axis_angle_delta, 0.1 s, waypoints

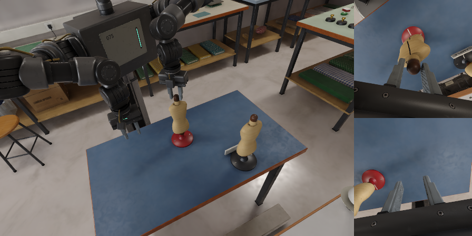R 429 -241 252, 0 0 -100, -35 -94 0, 41. L 447 -1 297, 0 0 -100, 90 44 0, 33. Base. Camera 947 -413 809, -55 44 -71, 70 70 -11

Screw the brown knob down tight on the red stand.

right position: 0.0 0.1 0.0; rotation: 0.46 0.34 -0.82 0.7
left position: 0.1 0.0 0.0; rotation: 0.00 0.00 1.00 22.5; gripper: 2.7
base: -0.1 0.0 0.0
